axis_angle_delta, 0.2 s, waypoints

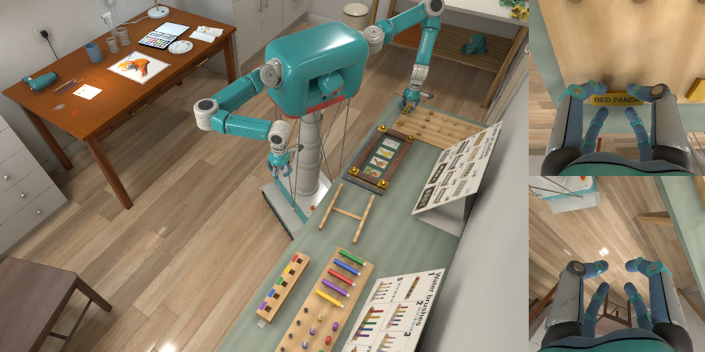R 367 -394 161, -1 -1 -100, 60 -80 0, 36, tips 0 -25 123, 25 0 123, 0 25 123, -25 0 123. L 210 454 25, 0 -1 -100, 95 -30 0, 41, tips 0 27 123, 27 0 123, 0 -27 123, -27 0 123. Base. Camera 1181 -840 1246, -58 27 -77, 47 88 -4

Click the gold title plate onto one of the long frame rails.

right position: 0.0 0.0 0.0; gripper: 3.6; thumb: 0.0 0.0 0.0; index: 0.0 0.0 0.0; middle: 0.0 0.0 0.0; ring: 0.0 0.0 -0.1
left position: 0.0 0.0 -0.1; gripper: 3.9; thumb: 0.0 -0.2 0.0; index: -0.1 0.0 0.0; middle: 0.0 0.1 0.0; ring: 0.1 0.0 0.0
base: 0.0 0.0 0.0
